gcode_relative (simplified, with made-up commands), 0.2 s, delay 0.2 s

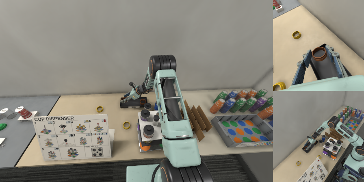R 640 202 74, 26 66 -70, 94 -35 1, 58. Base. Camera 2 130 773, 72 -4 -69, -6 -100 0

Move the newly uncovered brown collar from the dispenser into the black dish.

G91 G1 X0.4 Y0.0 Z-10.4 A0.0 B0.0 C0.0 S52.9
